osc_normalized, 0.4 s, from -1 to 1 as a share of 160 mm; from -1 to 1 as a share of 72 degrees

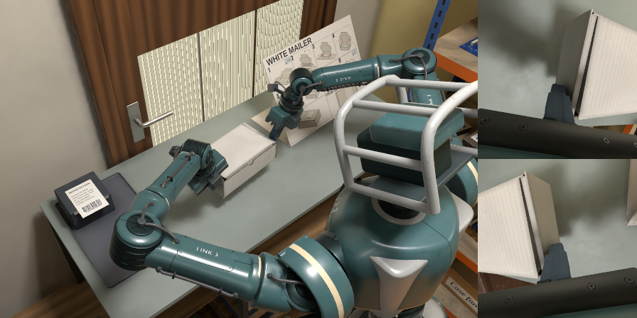R 506 -121 114, 11 34 -93, 16 -93 -33, 0. L 476 120 110, 18 -32 -93, 5 -94 34, 0. Base. Camera -208 584 1059, 54 -44 -72, -63 -78 1

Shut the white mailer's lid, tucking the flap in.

[-0.314, -0.036, 0.012, -0.016, 0.154, 0.000, 1.00, -0.315, -0.035, 0.013, -0.016, 0.157, -0.001, 1.00, 0.000, 0.000, 0.000]
